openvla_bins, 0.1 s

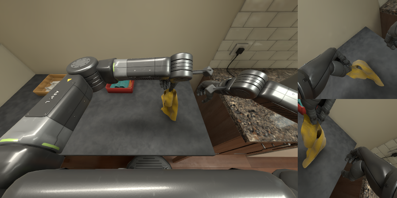R 281 -9 530, 0 60 80, -14 -79 60, 34, tips 15 22 124, 21 71 125, 4 71 125, -12 71 121, -27 74 109. L 111 -57 517, 0 61 79, 0 79 -61, 0, tips 15 -38 125, 21 -51 126, 2 -49 126, -13 -47 122, -28 -49 109. Base. Head 0 53. Camera 590, 0 -60 -80

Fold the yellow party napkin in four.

128 128 128 128 128 128 90 128 128 128 128 128 128 128 128 128 128 128 128 128 128 128 128 124 122 130 132 134 0 128 128 128 128 128 128 128 128 128 128 128 128 128 128 128 128 128 128 128 128
